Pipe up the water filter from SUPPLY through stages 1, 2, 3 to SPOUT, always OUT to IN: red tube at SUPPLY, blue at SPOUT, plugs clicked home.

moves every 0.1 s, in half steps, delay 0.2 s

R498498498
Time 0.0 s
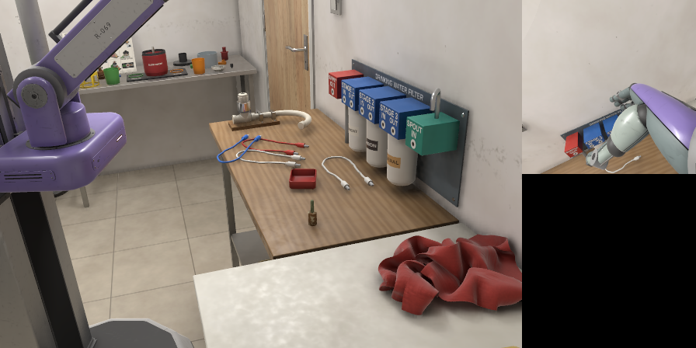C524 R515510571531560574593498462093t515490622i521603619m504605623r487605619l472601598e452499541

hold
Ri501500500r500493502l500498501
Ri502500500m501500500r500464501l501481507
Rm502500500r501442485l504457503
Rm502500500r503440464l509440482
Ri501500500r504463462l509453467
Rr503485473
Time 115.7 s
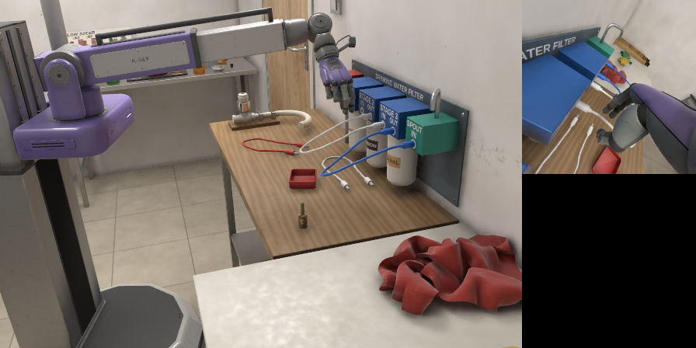C524 R549597578521598499522494403029t515525622i524570623m506570623r491532578l481532571e500552602

R471530540492476445500
R472550550486470457500
R474566556482464477500
R477578560480462498500
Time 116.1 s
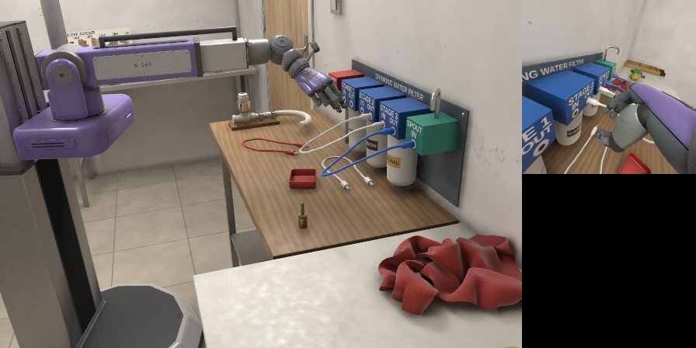C524 R544601587558582500533477408029t515525622i524570623m506570623r491532578l481532571e477570607

R482578552481464518500
R489568543485470537500
R493554533486476551500
R496548528487478559500
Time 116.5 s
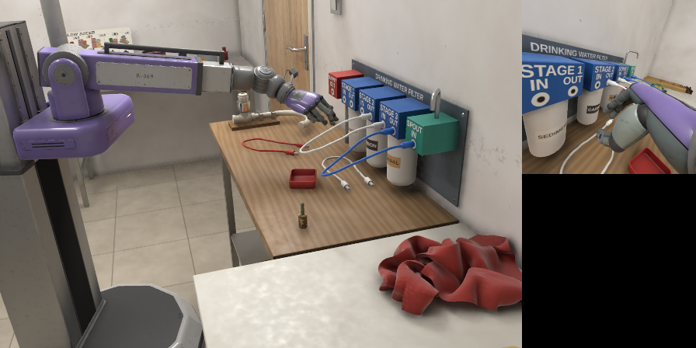C524 R541616598558582504553466422029t515525622i524570623m506570623r491532578l481532571e470581610

R496544528491480559500
R496542528492482553500
R494538525493484541500
R493530519496486524500
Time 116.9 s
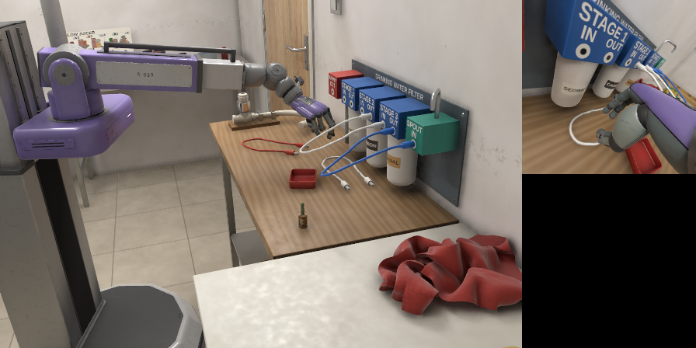C524 R538629606516599502576489436029t515525622i524570623m506570623r491532578l481532571e484579615

R493518513499492512500
R494508504
hold
R500498498
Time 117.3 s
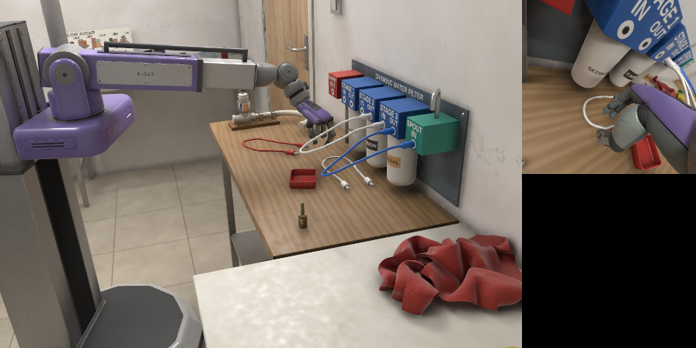C524 R537635610500600500582500443029t515525622i524570623m506570623r491532578l481532571e487581617

hold
hold
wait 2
R506510498500504500500
R514524497500508500500
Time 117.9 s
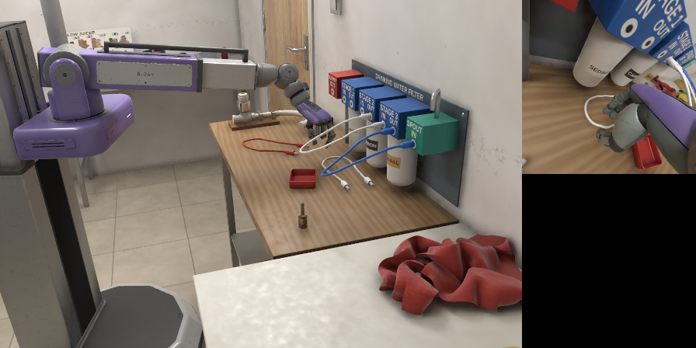C524 R537635610500600500582500443029t515525622i524570623m506570623r491532578l481532571e488581617

R514538497500506500500
R510544497
R504538498500502500500
R500526498
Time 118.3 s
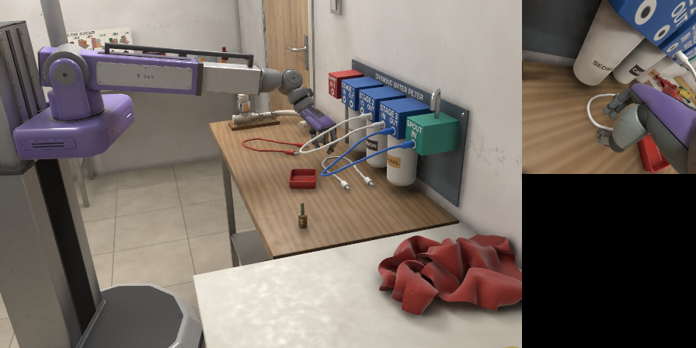C524 R539643610500600500580500440029t515525622i524570623m506570623r491532578l481532571e491588617

R498514498
R498506498
hold
hold
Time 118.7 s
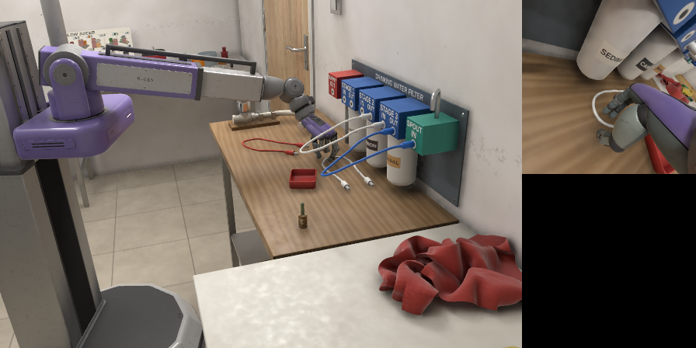C524 R540647610500600500579500439029t515525622i524570623m506570623r491532578l481532571e492591618

R486498505
R475498512
R459498519
R448498522
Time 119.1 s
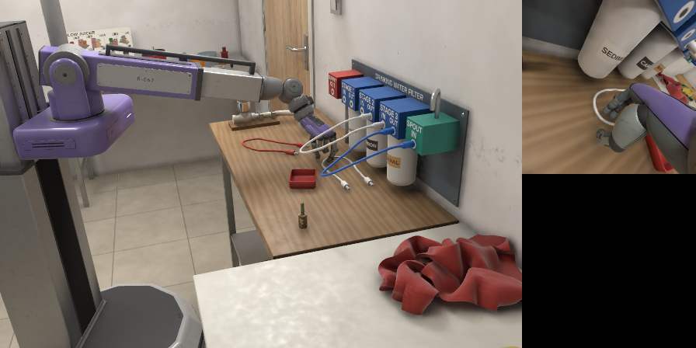C524 R537647611500600500579500439029t515525622i524570623m506570623r491532578l481532571e489591619

R435498513500506500500
R426498502502514500500
R423498496502522500500
R428498498500526500500
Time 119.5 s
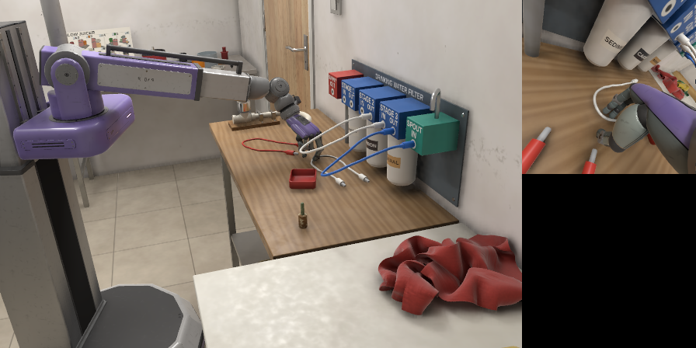C524 R526647614500600500577500437029t515525622i524570623m506570623r491532578l481532571e481591622

R432500499500530500500
R434500503500532502500
R434498507500532502500
R435498509500530502500
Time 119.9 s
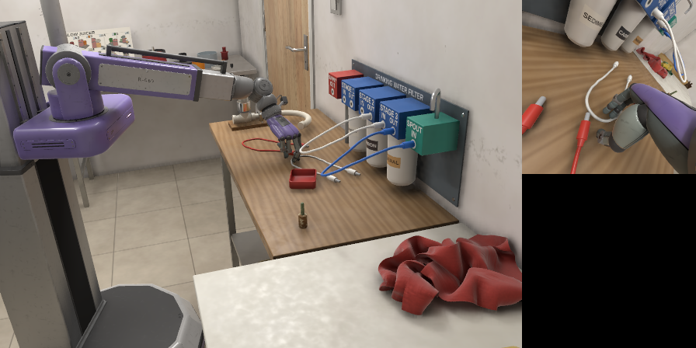C524 R509647615501600500561500421029t515525622i524570623m506570623r491532578l481532571e466591626

R433500513500530502500
R433500517500530502500
R434498521500526502500
R432500528500524502500
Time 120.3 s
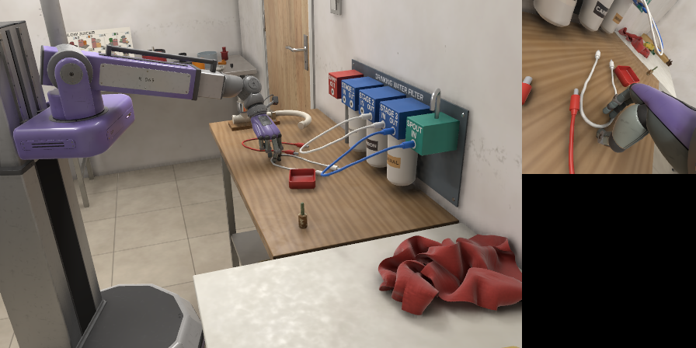C524 R495647618501600500542500409029t515525622i524570623m506570623r491532578l481532571e458590631

R430500534500520502500
R433498538500516502500
R443500537502510502500
R453500534502506502500
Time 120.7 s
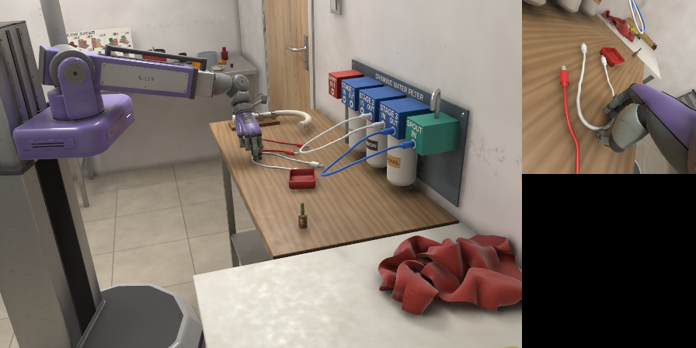C524 R481647625501600500527499404029t515525622i524570623m506570623r491532578l481532571e449590638

R466500525
R477498516
R492492505500500500500
R502484498
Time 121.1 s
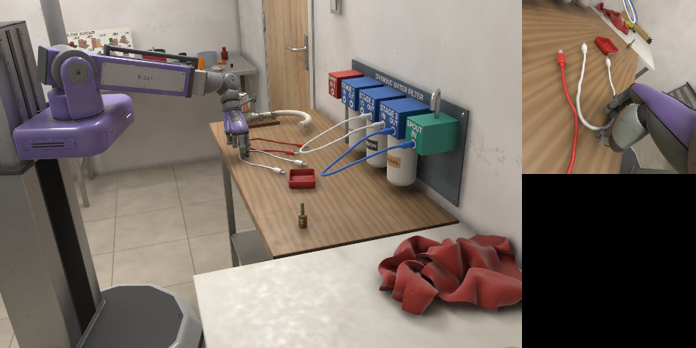C524 R473647631500600500525500403029t515525622i524570623m506570623r491532578l481532571e443590643

R507470493
R509460491
R511456489
R509460489
